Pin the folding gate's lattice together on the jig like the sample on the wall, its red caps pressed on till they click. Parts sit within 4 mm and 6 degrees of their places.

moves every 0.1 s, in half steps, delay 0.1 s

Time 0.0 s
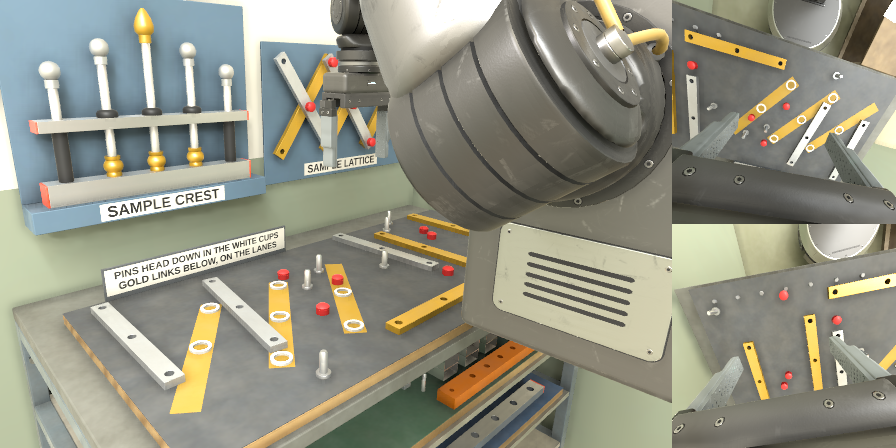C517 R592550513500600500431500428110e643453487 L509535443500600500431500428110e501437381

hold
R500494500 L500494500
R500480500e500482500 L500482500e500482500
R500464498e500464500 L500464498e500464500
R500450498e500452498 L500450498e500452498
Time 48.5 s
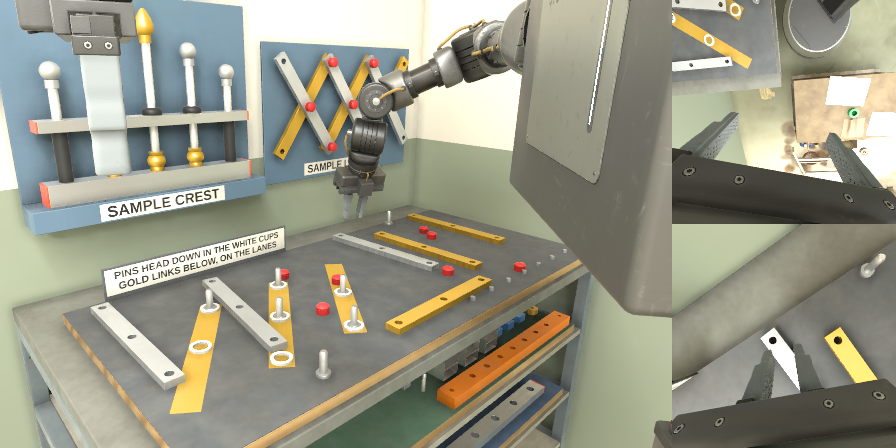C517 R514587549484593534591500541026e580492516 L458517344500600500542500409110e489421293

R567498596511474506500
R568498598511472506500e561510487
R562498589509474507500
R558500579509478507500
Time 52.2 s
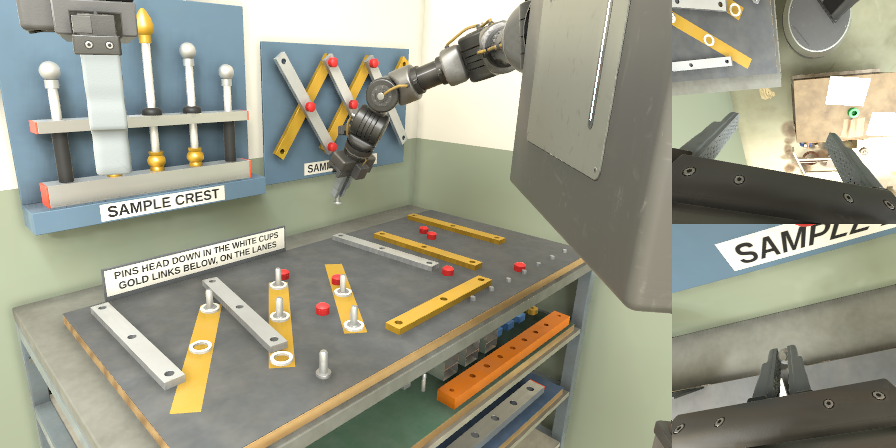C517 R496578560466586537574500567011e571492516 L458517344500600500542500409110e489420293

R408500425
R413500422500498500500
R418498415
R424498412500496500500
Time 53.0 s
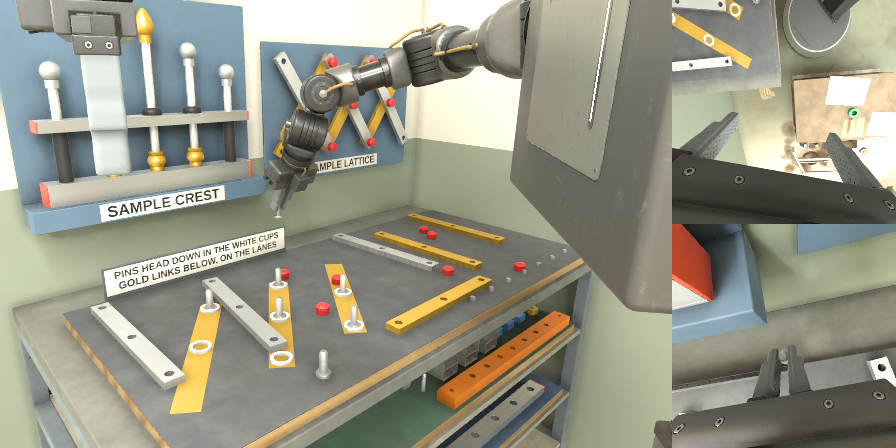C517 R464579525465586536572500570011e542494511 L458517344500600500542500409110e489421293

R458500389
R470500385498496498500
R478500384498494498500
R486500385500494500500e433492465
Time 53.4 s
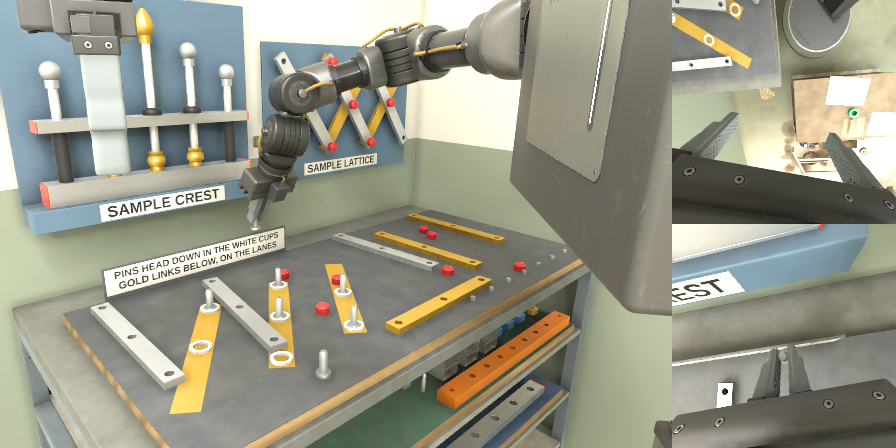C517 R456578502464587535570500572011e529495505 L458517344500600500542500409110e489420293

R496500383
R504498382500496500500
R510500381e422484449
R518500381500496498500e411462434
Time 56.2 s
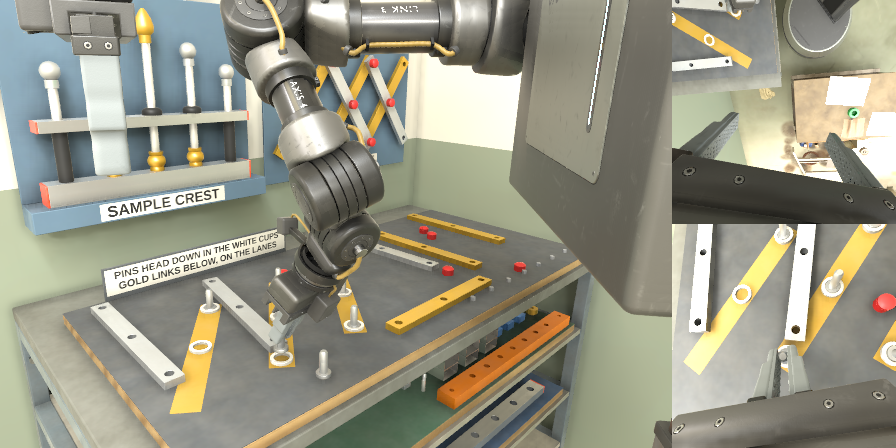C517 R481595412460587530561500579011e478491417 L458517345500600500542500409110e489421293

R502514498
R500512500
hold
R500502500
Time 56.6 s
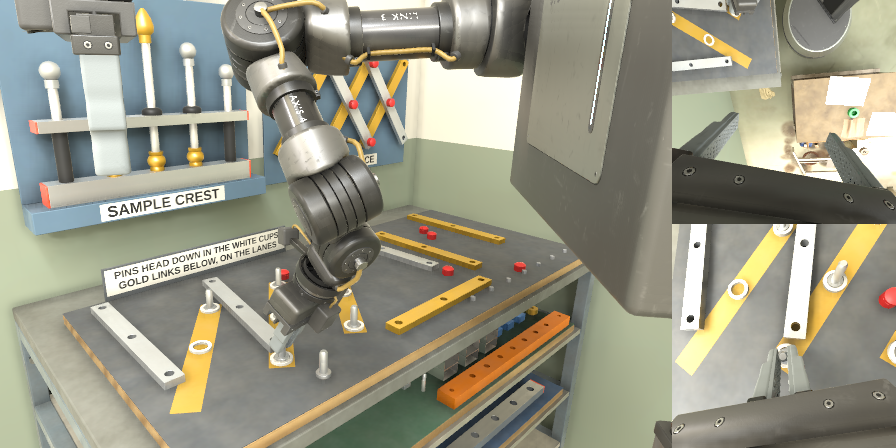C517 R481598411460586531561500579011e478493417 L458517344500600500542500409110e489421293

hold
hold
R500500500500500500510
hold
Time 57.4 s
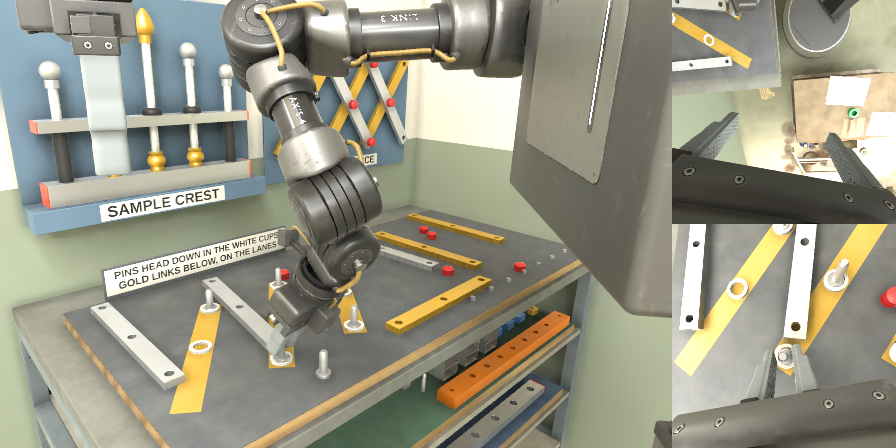C517 R481598411460586531561500579021e478493417 L458517344500600500542500409110e489421293

R509458494495500493500
R524448486487500482500e501432542
R539456477479500473505
R548476471471500464500
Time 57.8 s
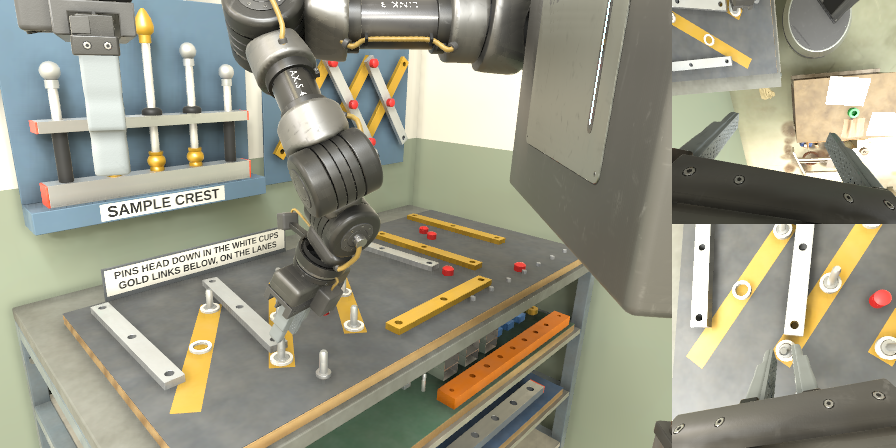C517 R484589409467591525561500579021e478481425 L458517344500600500542500409110e489421293

R551492469469500461500
R547500469471500462500
R540506475476500470500
R529510481482500479500
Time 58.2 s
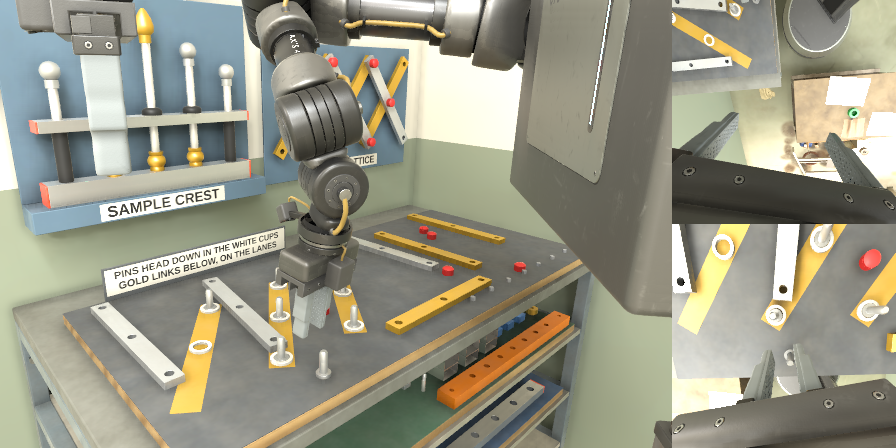C517 R494588404492599507561500579026e481481444 L458517345500600500542500409110e489421293

R518508487490500488500
hold
hold
hold
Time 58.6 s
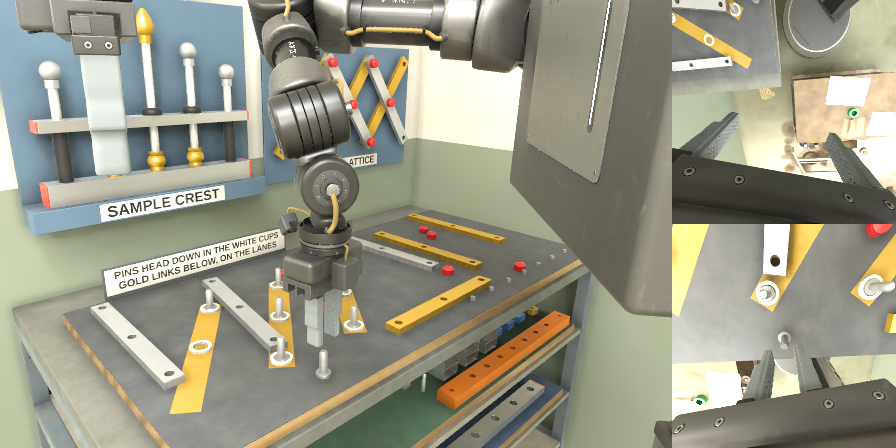C517 R497589401499600500561500579026e482483448 L458517344500600500542500409110e489421293

R500528500500500498500
R502552500
R502552502e504566511
R500534502e505550517
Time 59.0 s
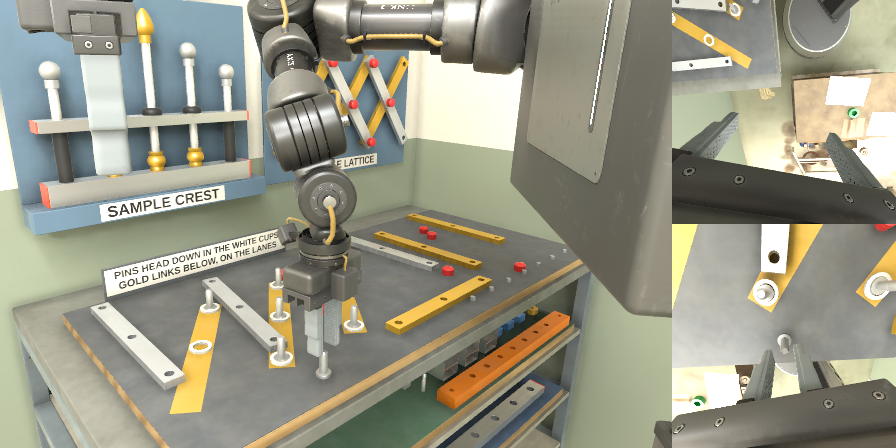C517 R497595401501600500561499579026e482491449 L458517344500600500542500409110e489421293

R500516500
hold
hold
R500500500500500502474
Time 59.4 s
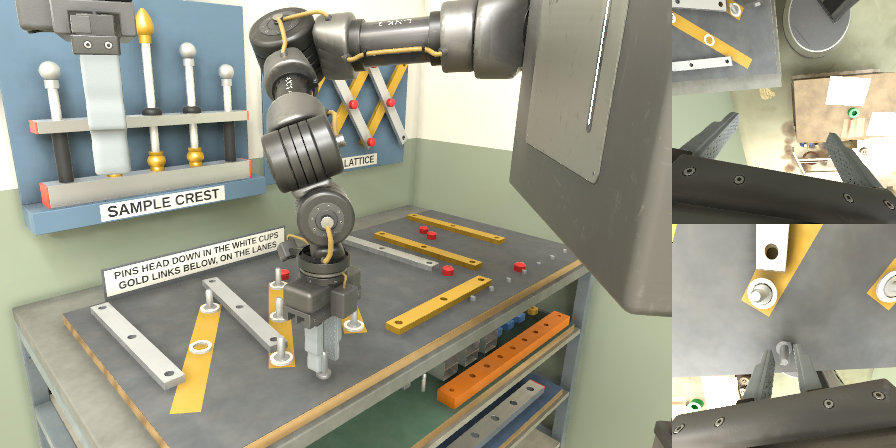C517 R497599402500600500561500579026e482494450 L458517344500600500542500409110e489421293

hold
hold
hold
hold
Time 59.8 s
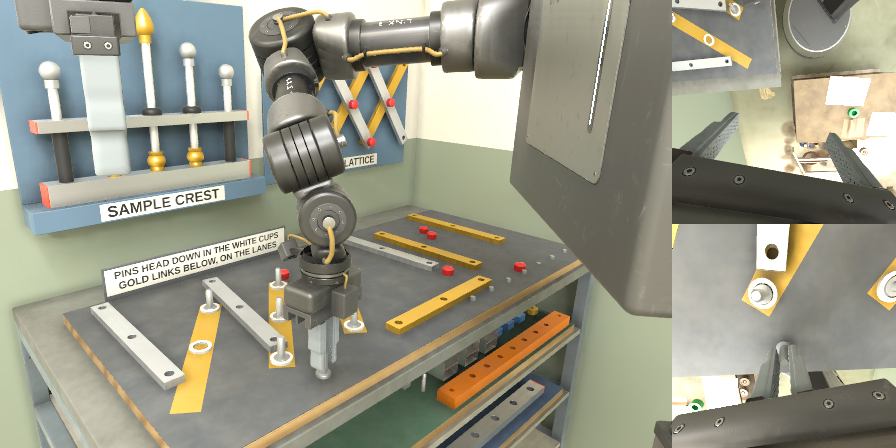C517 R497599402500600500561500579011e482495450 L458517344500600500542500409110e489421293

hold
hold
hold
R500476500
R496452501
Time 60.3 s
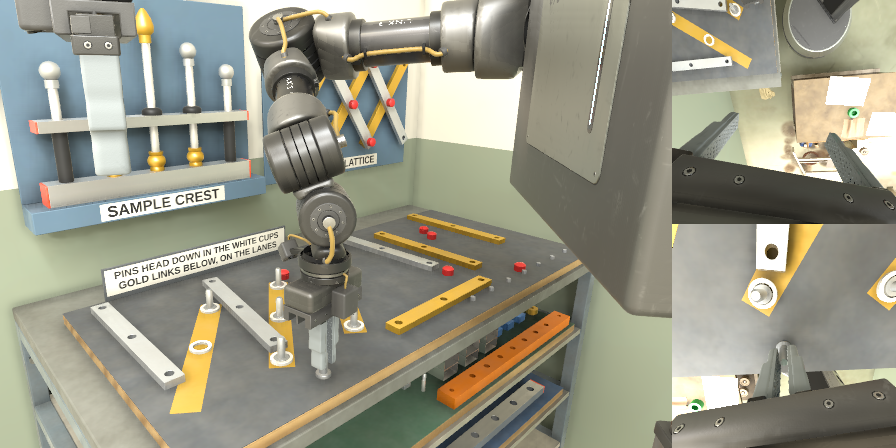C517 R497597402500600500561500579011e482493450 L458517344500600500542500409110e489421293

R475434508
R454434518500500498500
R426448527
R407470535
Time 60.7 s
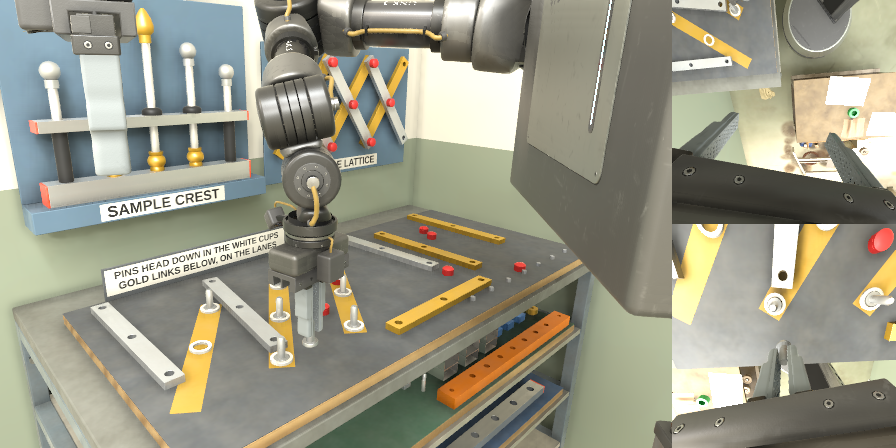C517 R488585405500600500561500579011e484482455 L458517344500600500542500409110e489421293

R395486537e513478526
R395496537e506488511
R393502539e500496500
R397508536e497502496
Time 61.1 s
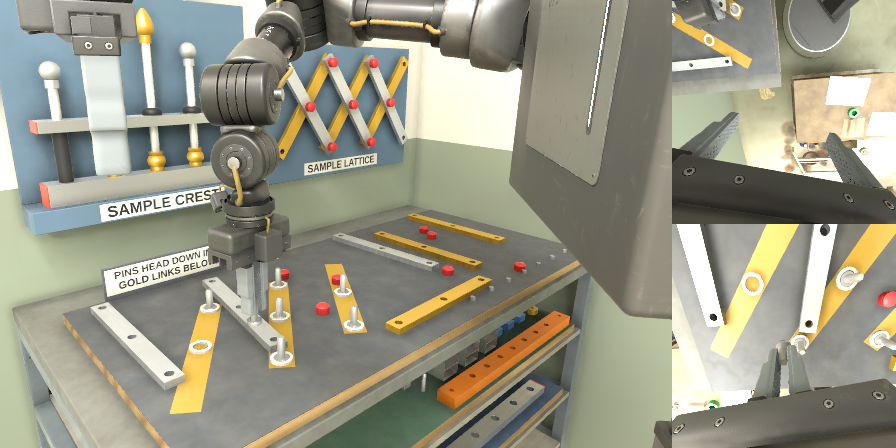C517 R466583412501600500561500579011e486479459 L458517344500600500542500409110e489420293

R410520532
R426528527
R452532518
R475534508
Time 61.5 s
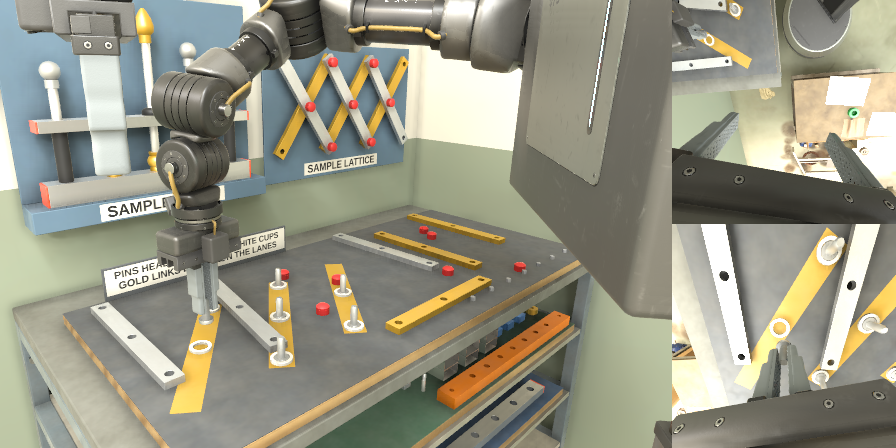C517 R451588418501600500561500579011e484483455 L458517344500600500542500409110e489421293

R492522503
hold
hold
hold
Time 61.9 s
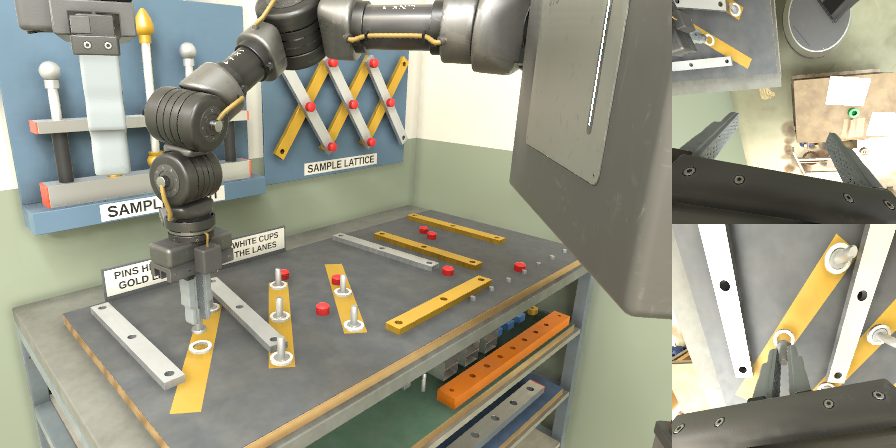C517 R450591418500600500561500579011e484485455 L458517344500600500542500409110e489421293

R500500498
R500510498
R500526500
R500532500
R500526500
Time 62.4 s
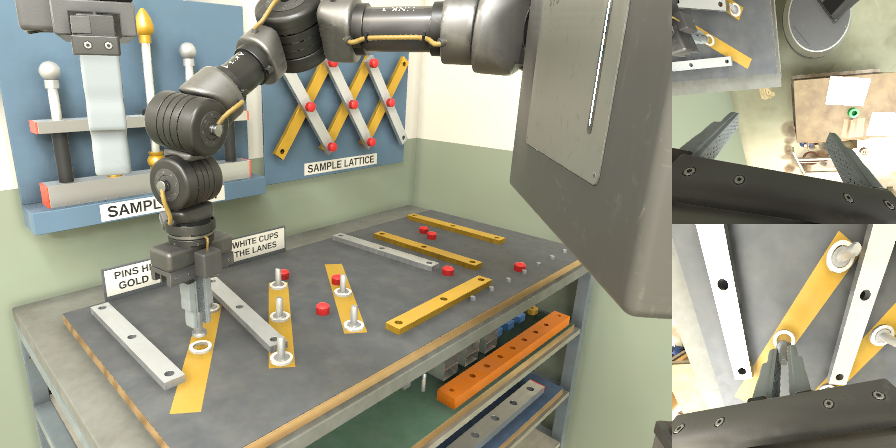C517 R450594418500600500561500579011e483489454 L458517344500600500542500409110e489421293

R502518500
R502516502
R500512500
R500506500
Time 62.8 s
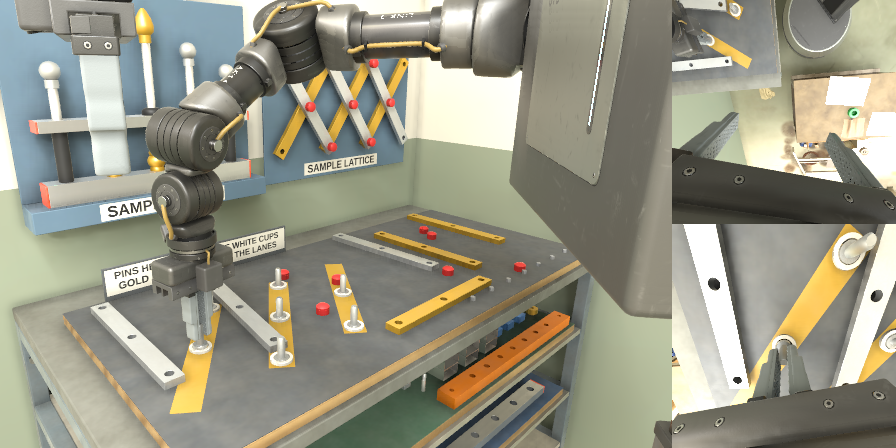C517 R450599418500600500561500579011e483491453 L458517344500600500542500409110e489421293

hold
hold
R500502500500500500510
hold
hold
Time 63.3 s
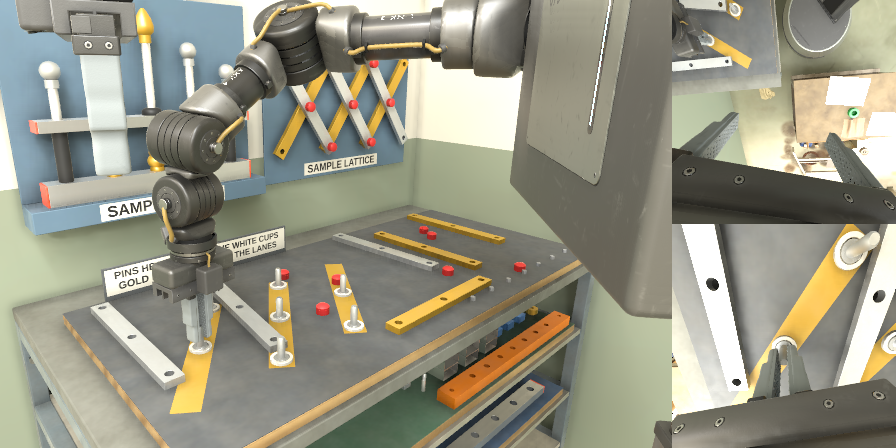C517 R450599418500600500561500579016e483491453 L458517344500600500542500409110e489421293

hold
R500488500
R498470500500502500500
R482454503500504500500
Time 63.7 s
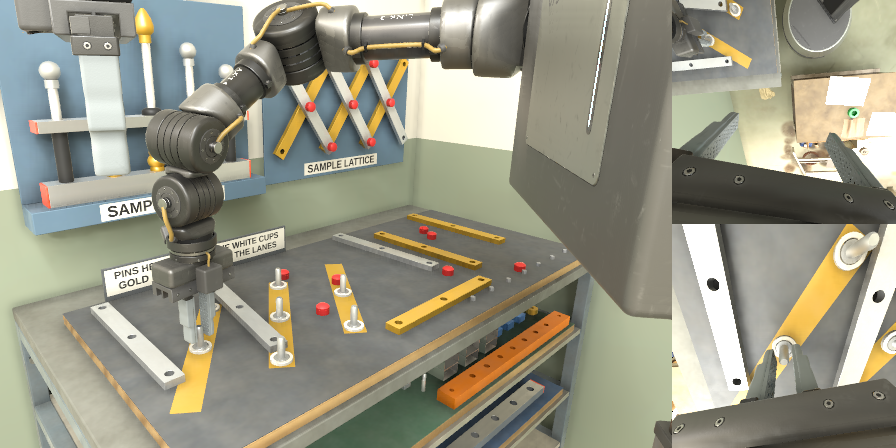C517 R449596418500600500561500579021e483490454 L458517344500600500542500409110e489421293

R460448505500508500500
R436454507500510500521
R418472508500514500500e484492452
R412490509500514500500e479512439
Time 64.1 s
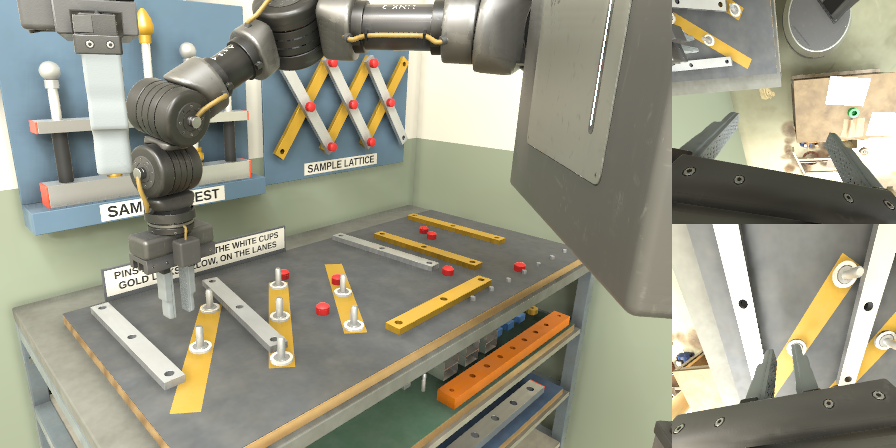C517 R438588420500600500567500575035e482486449 L458517344500600500542500409110e489421293

R418500508500514500500e482536434
R436506507500512500500
R454508506500508500500
R472508505500504502500
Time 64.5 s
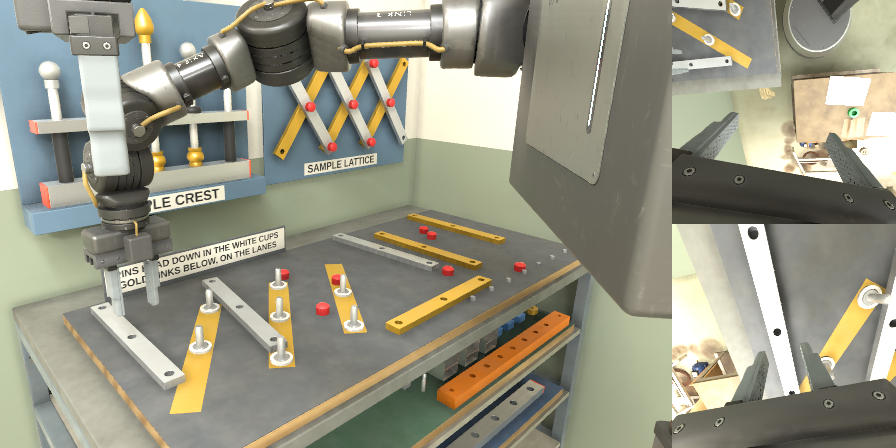C517 R424588421501600500573500569042e479493435 L458517344500600500542500409110e489421293

hold
hold
hold
hold
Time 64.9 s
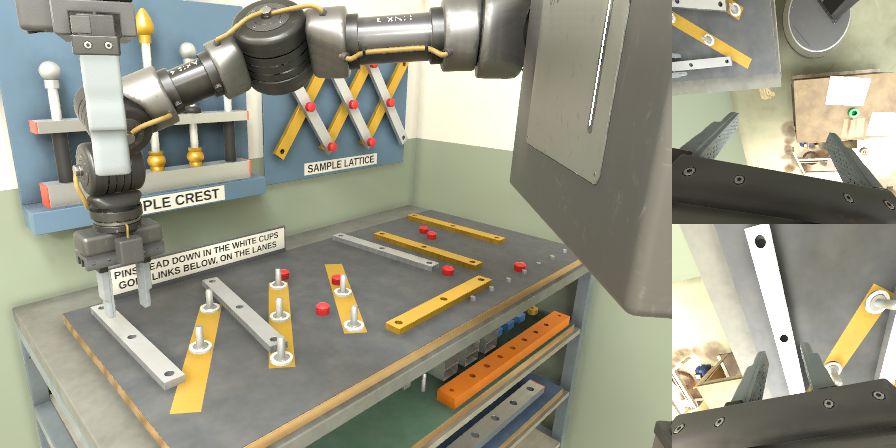C517 R423589421500600500573500568042e479494434 L458517344500600500542500409110e489421293

R500526500
R500552500502502500500e502552475
R500564500e505564469
R498554500e505550471
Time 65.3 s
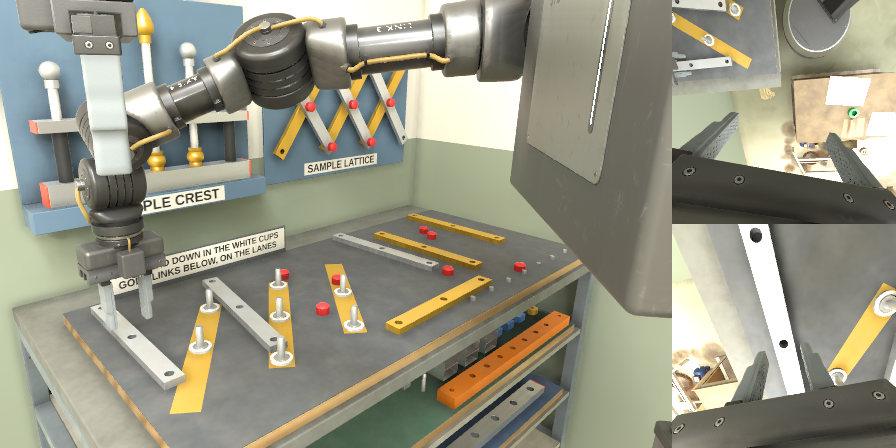C517 R422597421500600500574500568042e479502430 L458517344500600500542500409110e489421293

R500538500e507534481
R502520500
R502510500
hold
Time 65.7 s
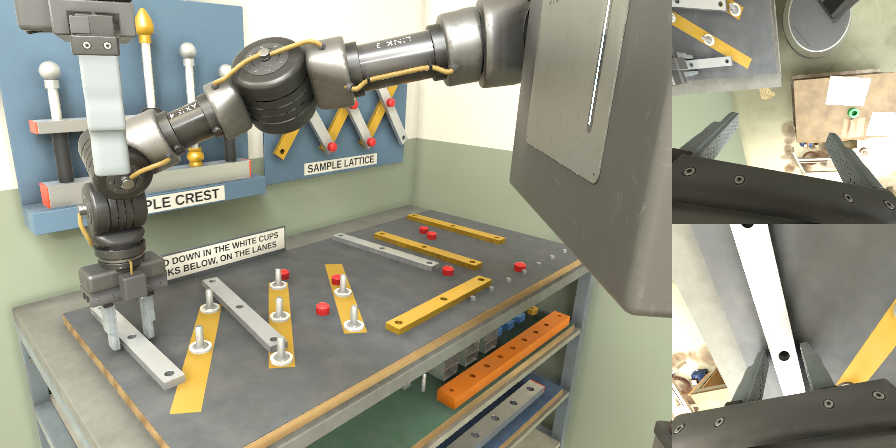C517 R423603421500600500574500568042e480507427 L458517344500600500542500409110e489421293

hold
R500500500500500500460
R500500502500500500460
R500498502500500500460
R500498500500500500470
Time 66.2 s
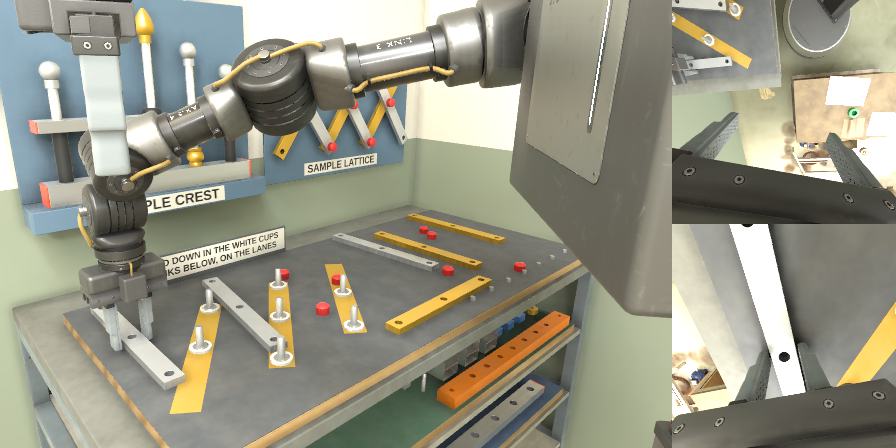C517 R422603421500600500574500568030e480507427 L458517344500600500542500409110e489421293

hold
hold
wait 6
R502474500
R502448502
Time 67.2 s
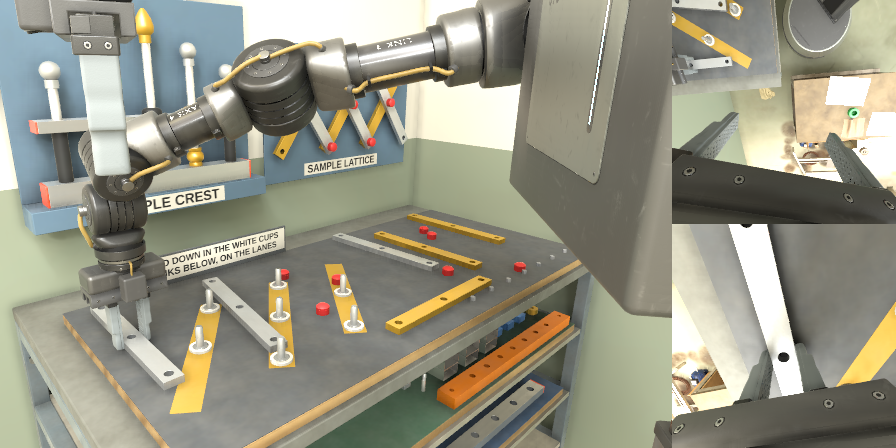C517 R423603421500600500574500568030e480506428 L458517344500600500542500409110e489421293

R506420513498494500500
R519414527498488500500
R538426554500476500500
R554450580500466500500
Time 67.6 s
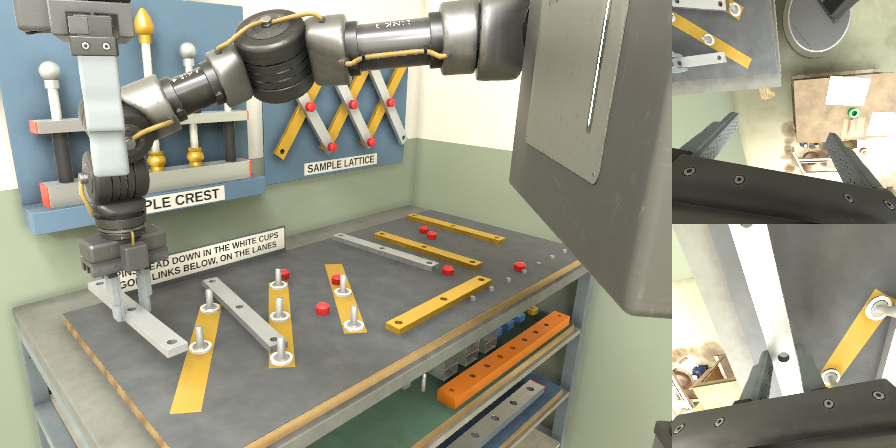C517 R425588425499600500569500572030e480491443 L458517344500600500542500409110e489421293

R565474594500460498500
R566490598500460498500
R568498598500458498500
R565498596500458500500e555486596
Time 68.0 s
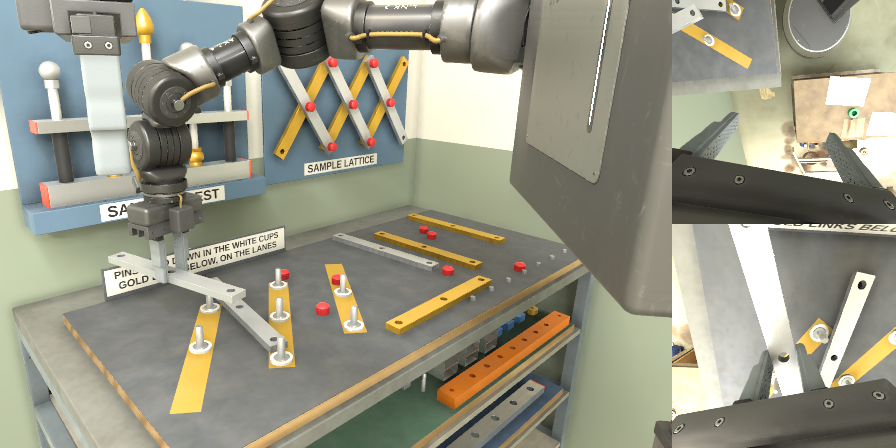C517 R437583444500600500546500589030e489483466 L458517345500600500542500409110e489421293

R568498598500458500500
R565498596500460500500e563496584
R565498596500460498500e567502580
R565498596500458498500
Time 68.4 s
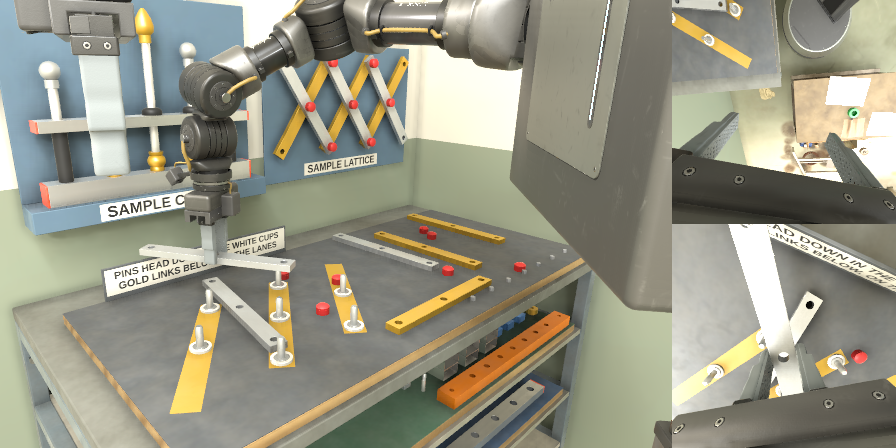C517 R451583464500600500518500598030e502483485 L458518344500600500542500409110e489421293

R563496597500458500500e573502571
R565500596500458500500e574506564
R565500596500458500500e575512558
R565504594500460500500e574508552
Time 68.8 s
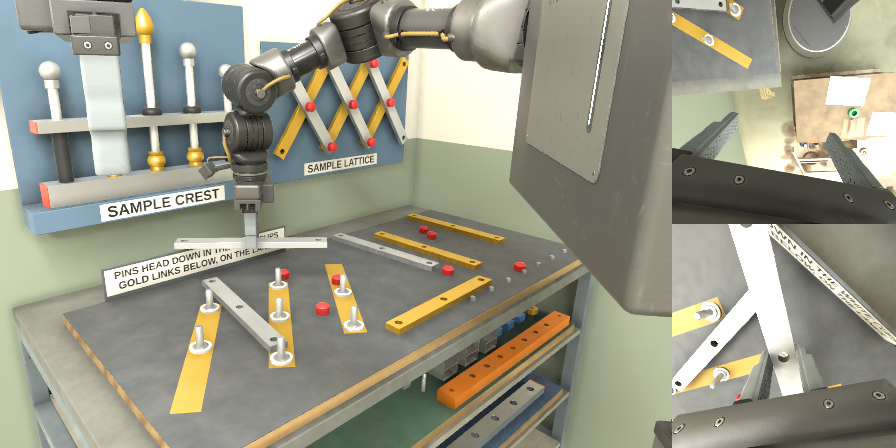C517 R464583485500600500487500599030e517483499 L458517344500600500542500409110e489420293

R559516585500464500500e564516542
R547528569500470500500e548524530
R530534544502480500500e527528514
R514532520502490500500e509522505 Le502500500
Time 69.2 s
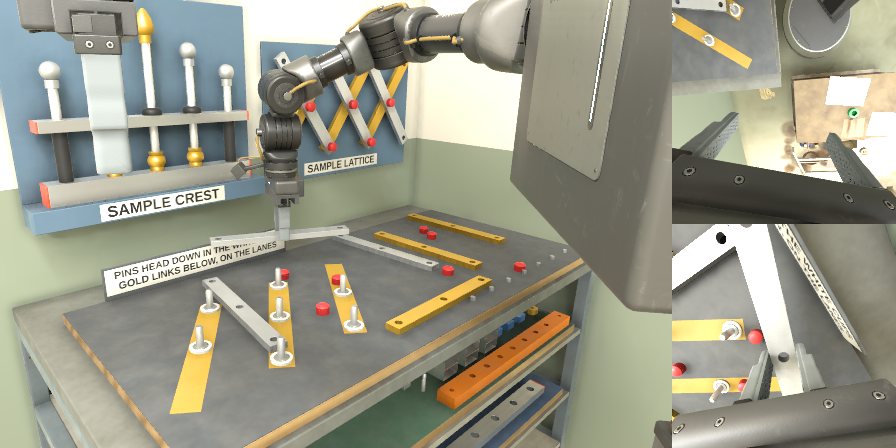C517 R475588501500600499464500593030e528488505 L458517345500600500542500409110e489421293

R503518506e498510500
hold
hold
R502498498
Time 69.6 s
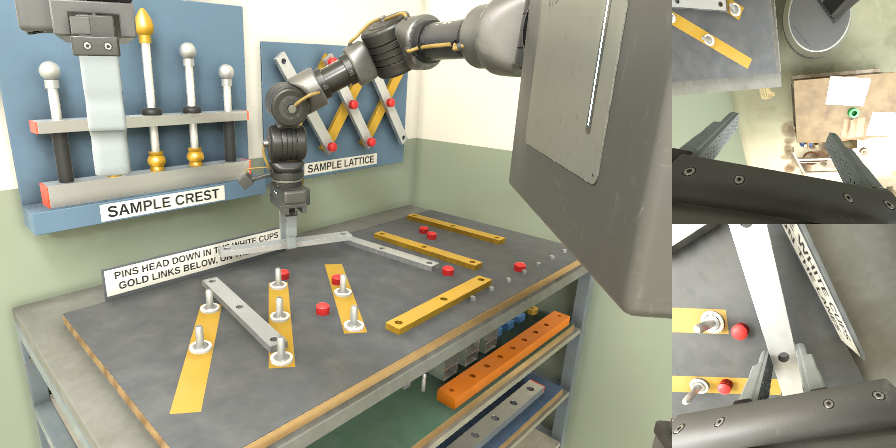C517 R475591503500600500461500592030e528489505 L458517344500600500542500409110e489421293

hold
R502510500
R500530500
R500542500
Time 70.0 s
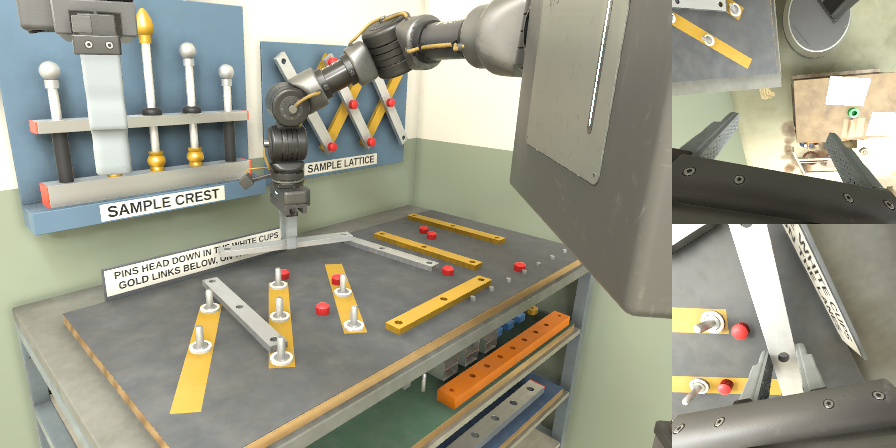C517 R476593503500600500461500592030e527491505 L458517345500600500542500409110e489421293

R500536500498500502500
R500524500
R502516500
R500512498
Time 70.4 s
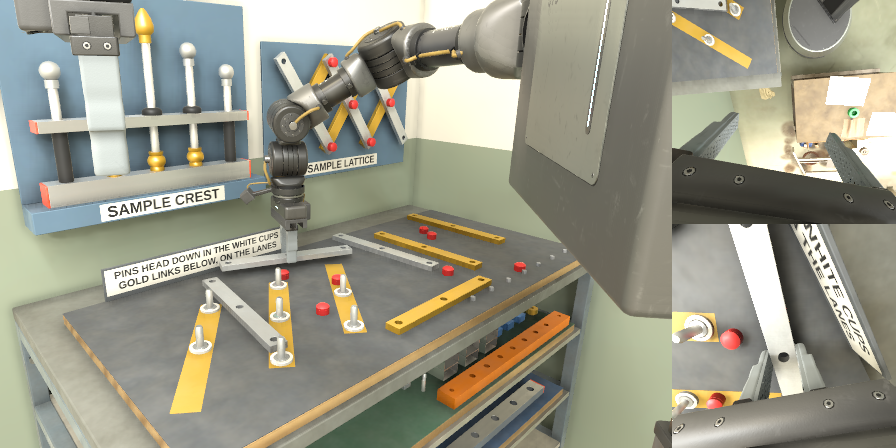C517 R476601503499600499461500592030e526495504 L458517345500600500542500409110e489421293

R502512500
R500508500
hold
R500498498
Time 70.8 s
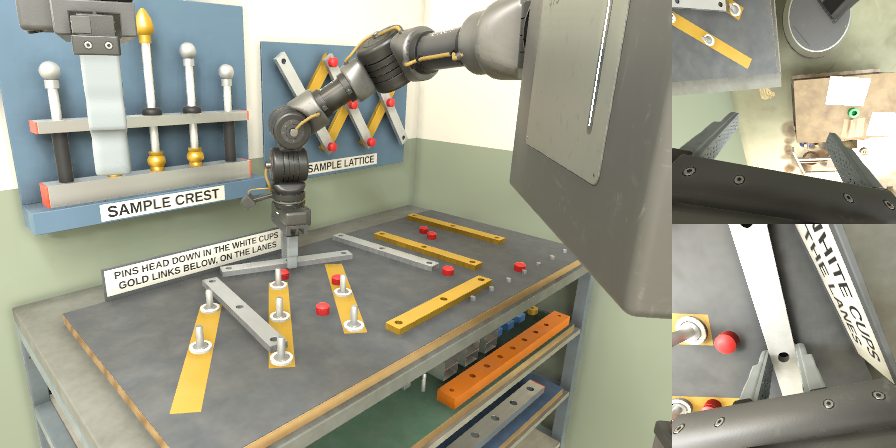C517 R476603503500600500461500592030e525496503 L458517344500600500542500409110e489421293

hold
hold
R500500500500500500510
R500500500500500500508
hold
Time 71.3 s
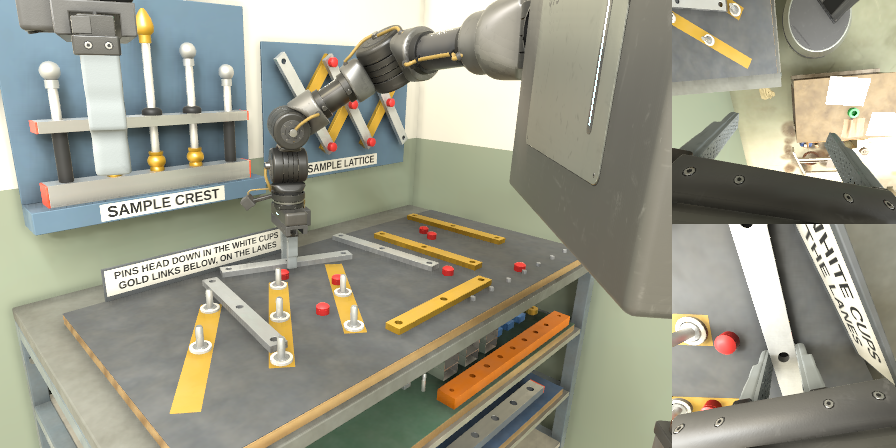C517 R476603503500600500461500592030e525496503 L458517344500600500542500409110e489421293

hold
R500496500
R502476500
R506452499500502500500
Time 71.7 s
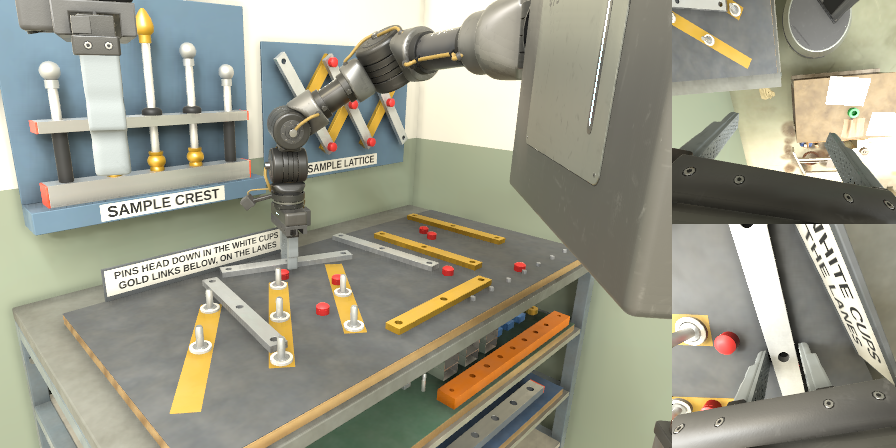C517 R476602503500600500461500592038e526495504 L458517344500600500542500409110e489421293

R525432506500512500500
R551428515500522500504
R584446526500536500500
R603472531500544500500
